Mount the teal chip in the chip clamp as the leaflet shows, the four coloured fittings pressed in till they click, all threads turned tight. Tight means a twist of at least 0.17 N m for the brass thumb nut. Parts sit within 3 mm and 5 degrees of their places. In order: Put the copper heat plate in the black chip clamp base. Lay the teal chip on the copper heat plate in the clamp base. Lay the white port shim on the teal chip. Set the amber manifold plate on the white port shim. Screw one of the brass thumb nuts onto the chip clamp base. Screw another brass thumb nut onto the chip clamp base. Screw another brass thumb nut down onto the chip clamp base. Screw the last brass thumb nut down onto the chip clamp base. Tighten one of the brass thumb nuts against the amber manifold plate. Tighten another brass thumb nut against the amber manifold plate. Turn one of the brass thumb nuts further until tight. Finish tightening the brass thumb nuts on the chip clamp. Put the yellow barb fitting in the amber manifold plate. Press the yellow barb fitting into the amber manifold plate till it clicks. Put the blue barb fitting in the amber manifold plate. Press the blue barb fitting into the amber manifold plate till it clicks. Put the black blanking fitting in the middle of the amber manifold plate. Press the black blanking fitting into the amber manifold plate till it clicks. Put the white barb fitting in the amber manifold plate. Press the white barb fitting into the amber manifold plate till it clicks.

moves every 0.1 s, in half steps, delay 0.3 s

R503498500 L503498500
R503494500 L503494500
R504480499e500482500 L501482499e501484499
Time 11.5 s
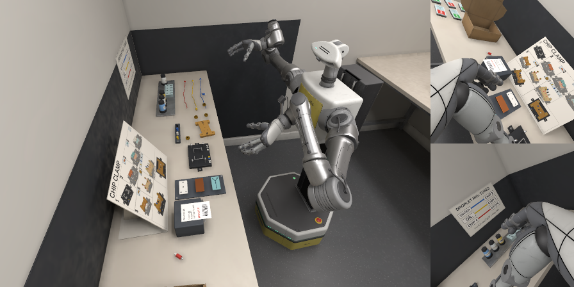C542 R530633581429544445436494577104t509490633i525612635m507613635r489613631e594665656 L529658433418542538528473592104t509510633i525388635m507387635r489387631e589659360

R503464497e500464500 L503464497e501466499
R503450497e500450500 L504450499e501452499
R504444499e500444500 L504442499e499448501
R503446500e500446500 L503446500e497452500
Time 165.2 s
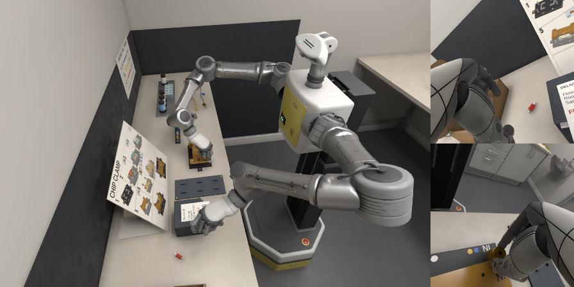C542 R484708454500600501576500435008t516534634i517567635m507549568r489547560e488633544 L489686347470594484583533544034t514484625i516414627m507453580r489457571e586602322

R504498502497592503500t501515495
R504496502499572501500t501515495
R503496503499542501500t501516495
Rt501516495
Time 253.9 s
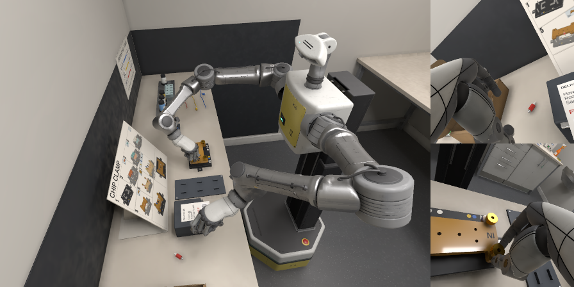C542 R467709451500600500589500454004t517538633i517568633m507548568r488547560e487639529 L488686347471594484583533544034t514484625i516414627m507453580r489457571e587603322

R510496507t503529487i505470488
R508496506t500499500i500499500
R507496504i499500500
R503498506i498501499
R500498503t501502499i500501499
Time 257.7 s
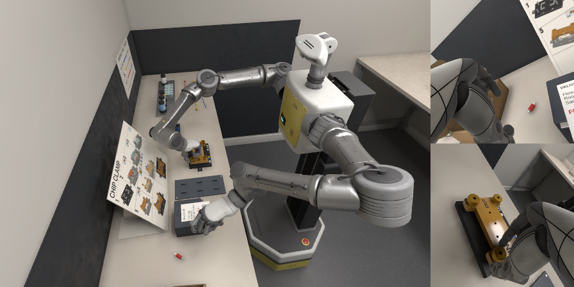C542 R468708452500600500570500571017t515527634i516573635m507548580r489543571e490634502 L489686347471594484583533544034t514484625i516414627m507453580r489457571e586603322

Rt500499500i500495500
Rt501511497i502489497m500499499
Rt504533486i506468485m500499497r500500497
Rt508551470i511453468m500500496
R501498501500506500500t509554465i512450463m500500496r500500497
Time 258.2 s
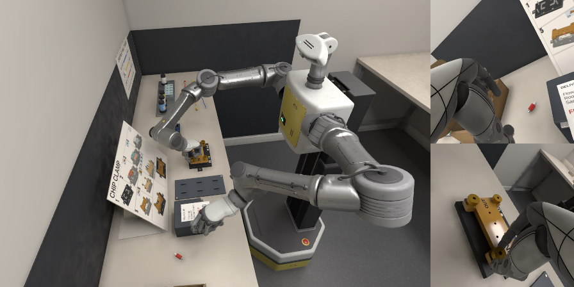C542 R468708452500600500570500571009t516533634i516567636m507547580r489543571e490634502 L489686347471594484583533544034t514484625i516414627m507453580r489457571e586603322

R501498501500514500500t509554465i512449463m500500497r500500497
R503498503500528500500t508552466m500500497r500500497
R505496506500544500500t508550468i513446463m500500497r500500497e495512515
R505496506500554500500t507549468i512445462m500500497r500501497
R505496506500558500500t508550468m500500497r500501497
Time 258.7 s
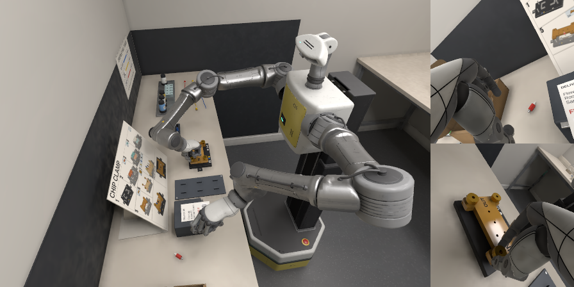C542 R468709452500600500573500568004t517537633i517569634m507547575r489543567e489635502 L489686347471594484583533544034t514484625i516414627m507453580r489457571e586603322

R506496503500548500500t508550467i512446463m500500497r500501497
Rt508550467m500500497
Rt508550467m500501498r500501498
Rt508550467m500501498
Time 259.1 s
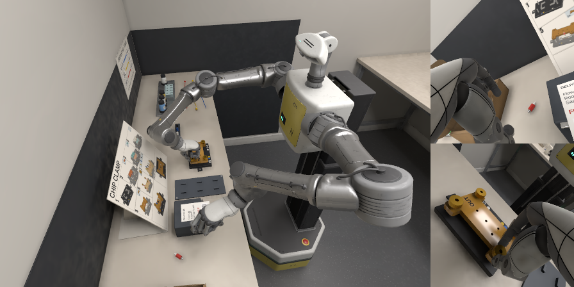C542 R468709452500600500590500544005t517537633i518569634m507547572r489544564e488637507 L489686347471594484583533544034t514484625i516414627m507453580r489457571e586602322

Rt508550467r500502499
R507496504499508499500t508550467
R507496504499518499500t508550467
R506496503500534500500t508550467
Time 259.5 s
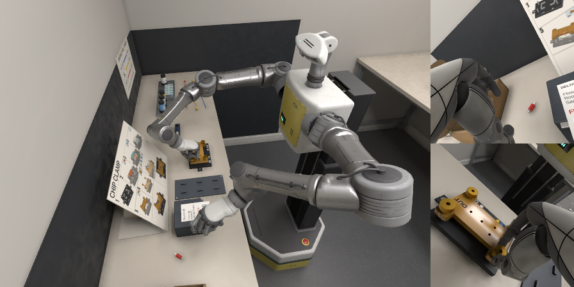C542 R468709452500600500595500531005t517537633i518569634m507548568r489546561e488638509 L489686347471594484583533544034t514484625i516414627m507453580r489457571e586602322

R506496503500554500500t508550467
R507496504500552500500t508550467
R504496504499530499500t508551467
Rt508551467
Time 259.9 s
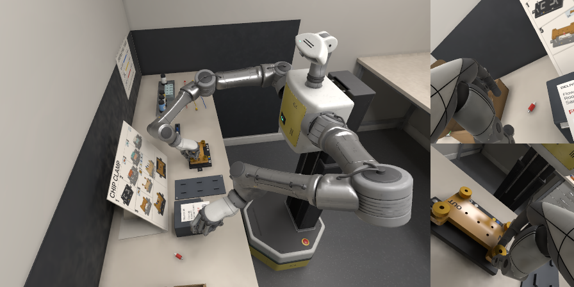C542 R468709452500600500599500515005t516537633i518569634m507548568r489547560e488638511 L489686347471594484583533544034t514484625i516414627m507453580r489457571e586602322

Rt508550467
R506496503500504500500t508550467
Rt508550467
Rt508550467
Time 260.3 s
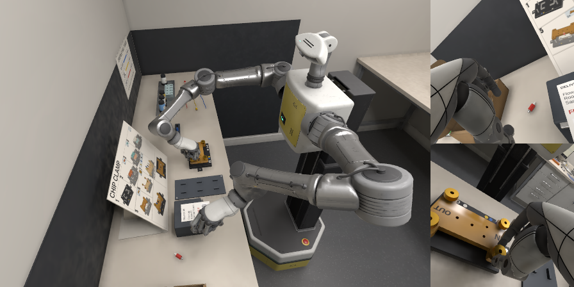C542 R468709452500600500600500498005t516537633i518569634m507548568r489547560e487639517 L489686347471594484583533544034t514484625i516414627m507453580r489457571e586602322

R506496503499508501500t508550467
R506496503499518501500t508550467
R506496503500526500500t508550467
R506496503499532499500t508550467
R506496503499530499500t508550467
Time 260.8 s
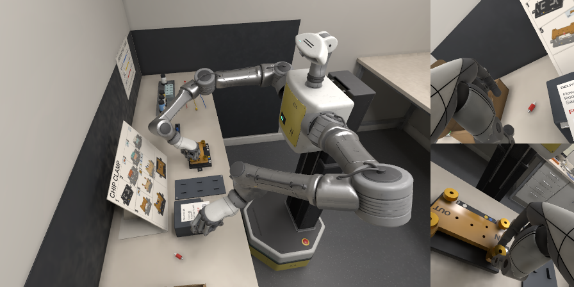C542 R468709452500600500600500496005t516537633i518569634m507548568r489547560e487639517 L489686347471594484583533544034t514484625i516414627m507453580r489457571e586602322

Rt508550467
R506496503500508500500t508550467
Rt508550467
Rt508550467
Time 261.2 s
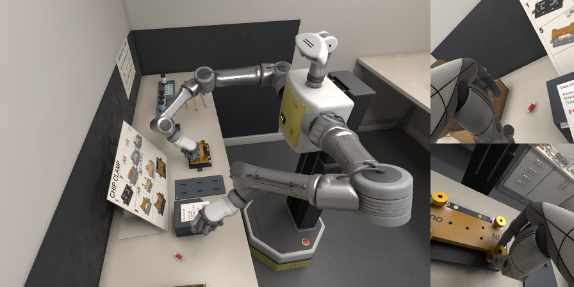C542 R468709452500600500598500479005t516537633i518569634m507548568r489547560e487640523 L489686347471594484583533544034t514484625i516414627m507453580r489457571e586602322

R506496503500508500500t508550467
R506496503500518500500t508550467
R506496503500532500500t508550467
R506496503499550499500t508550467
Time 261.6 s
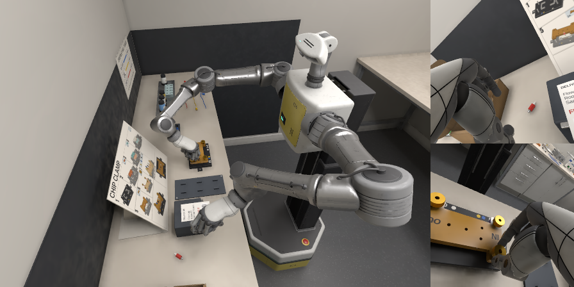C542 R468709452500600500597500477005t516537633i518569634m507548568r489547560e487640523 L489686347471594484583533544034t514484625i516414627m507453580r489457571e586602322

R506496503499550499500t508550467
Rt508550467
Rt508550467
Rt508550467
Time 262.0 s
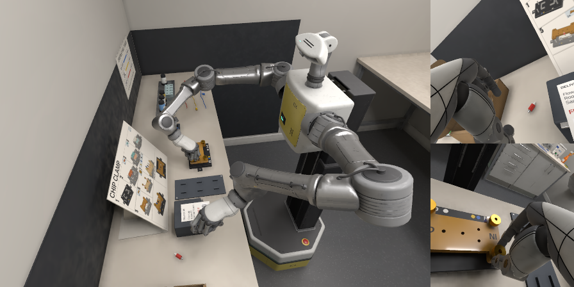C542 R467709452500600500591500458005t516537633i518569634m507548568r489547560e487640529 L489686347471594484583533544034t514484625i516414627m507453580r489457571e586602322

Rt508550467
Rt504529488i504468487
Rt500501500i500499500
Rt500499500i500501500
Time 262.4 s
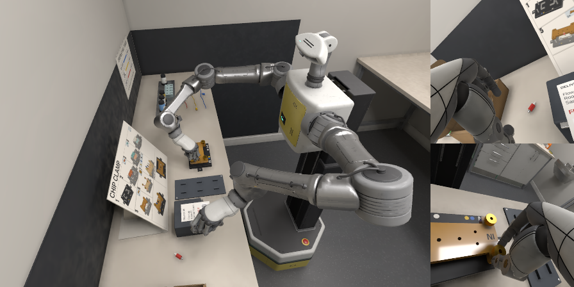C542 R467709452500600500586500449005t516537633i518569634m507548568r489547560e487640532 L489686347471594484583533544034t514484625i516414627m507453580r489457571e586602322

R503498503500504500500
Ri500502500
Rt500502499
Rt500498499i500505500m500500501
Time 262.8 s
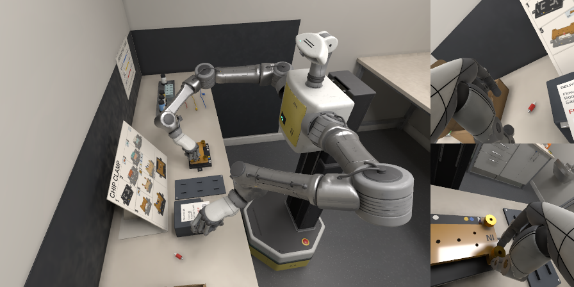C542 R468708452500600500585500448009t516533634i518569635m507548568r489547560e487640533 L489686347471594484583533544034t514484625i516414627m507453580r489457571e586602322

Rt499493500i499508501m500499506r500498505
Rt498491500
Rt499494501i498503501m500500507r500499506
R501488501t500498501i499500500m499500506r500499506
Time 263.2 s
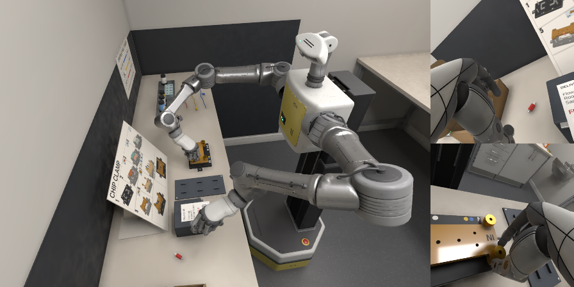C542 R468709452500600500585500447012t516533633i518572635m507548568r489547560e487640533 L489686347471594484583533544034t514484625i516414627m507453580r489457571e586602322

R501470501i499498500m499500506r500499505
R501458507499480501500t500501500r500499504
R501462516499446501500i500497500m500500502
R501474521500418500500
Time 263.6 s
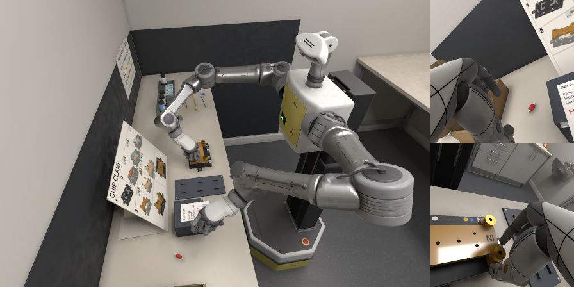C542 R468708452500600500585500447022t514525634i517579636m507547576r489545567e487639533 L489686347471594484583533544034t514484625i516414627m507453580r489457571e586602322

R501486524503404500500
R500494527503398500500e503482418
R499494528501396501500e505472429
R499492528501396501500e506466439
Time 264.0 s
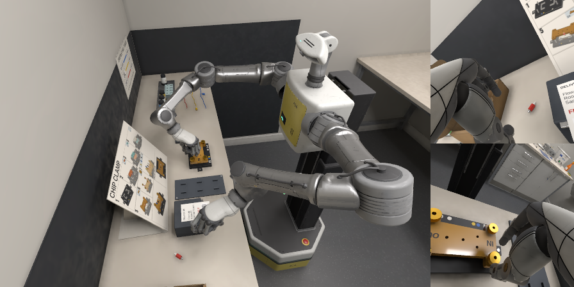C542 R468701454500600499597500477020t514526634i517576636m507547580r489544571e487636527 L489686347471594484583533544034t514484625i516414627m507453580r489457571e586602322

R502492528503396500500e510450449
R500494527503394500500e514432457
R499494528501394501500e515426472
R499494528501396501500e514434492
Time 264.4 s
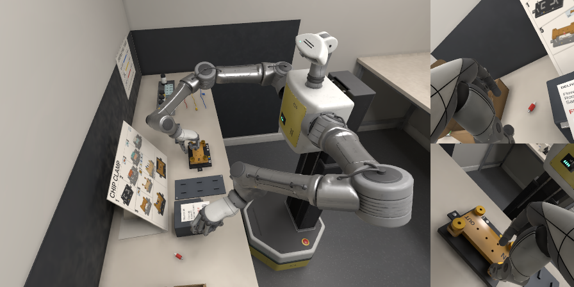C542 R467700459500600498588501547020t514526634i517576636m507547580r489544571e487630515 L489686347471594484583533544034t514484625i516414627m507453580r489457571e586602322

R499496531501396501500e512442508
R499498531501396501500
R499500528501396501500
R500502527501398501500
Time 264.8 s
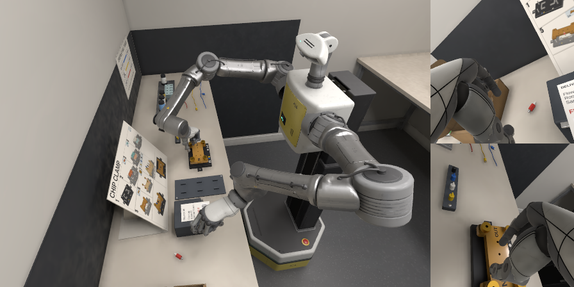C542 R466699464500600499533501594020t514526634i517576636m507547580r489544571e490615511 L489686347471594484583533544034t514484625i516414627m507453580r489457571e586602322

R500504527501398501500e506472560
R499504528501398501500
R499504528500398500500
R499502528500398500500
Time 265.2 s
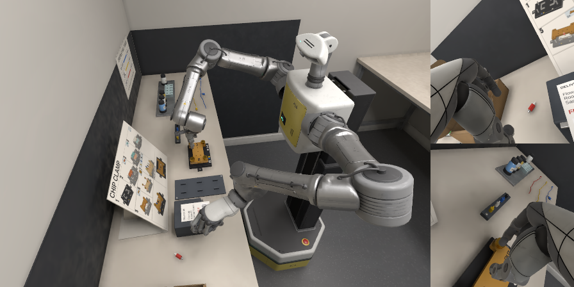C542 R466699469500600499468501595020t514526634i517576636m507547580r489544571e492605518 L489686347471594484583533544034t514484625i516414627m507453580r489457571e586602322

R499504528500398500500
R500504527499402501500e525490603
R500504527497408500500e528494597
R499510523497424500500
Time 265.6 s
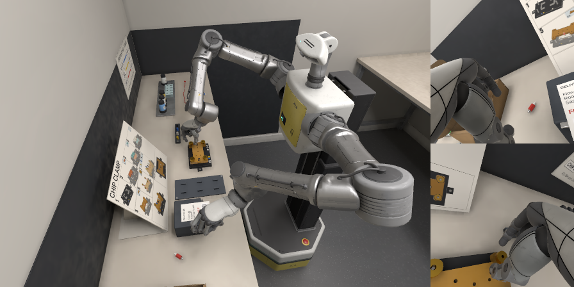C542 R465701475500600500408500540020t514526634i517576636m507547580r489544571e495599535 L489686347471594484583533544034t514484625i516414627m507453580r489457571e586602322

R499522517500448500500
R498530510499470499500
R498530504
R500524503
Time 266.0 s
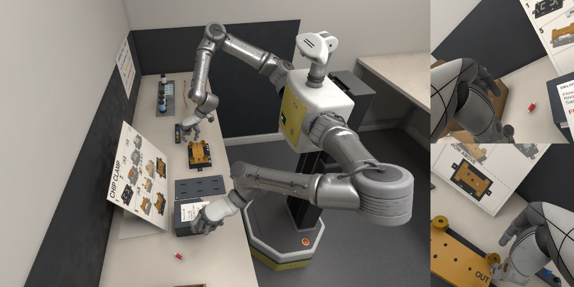C542 R465702480500600500403500476020t514526634i517576636m507547580r489544571e500598554 L489686347470594484583533544034t514484625i516414627m507453580r489457571e586602322

hold
R503502503
hold
hold
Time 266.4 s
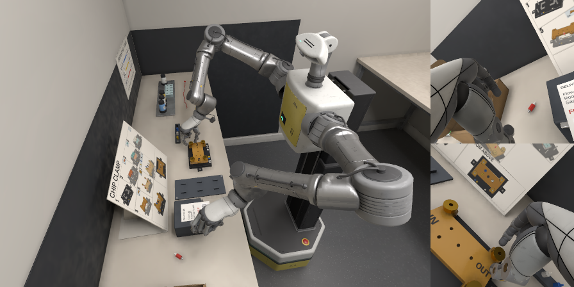C542 R464708481500600500407500463020t514526634i517576636m507547580r489544571e499602557 L489686347471594484583533544034t514484625i516414627m507453580r489457571e586602322

Rt500503500i499496500
Rt501504500i500494500
Rt501504500i500494500
Rt500504500i500493500
